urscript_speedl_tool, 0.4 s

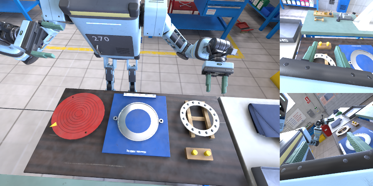R -318 279 433, 99 7 -11, -13 39 -91, 110. L 328 416 313, -17 36 -92, -97 10 22, 48. Base. Camera 670, 1 82 57, 100 -2 0

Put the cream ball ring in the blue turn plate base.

speedl(in_tool([0.000, 0.000, 0.000, 0.00, 0.00, 0.00]), a=5) # right
rq_move(0) # right
speedl(in_tool([-0.195, -0.104, 0.064, 0.07, -0.41, -0.18]), a=5) # left
rq_move(142) # left
set_base([0.000, 0.000, 0.000])
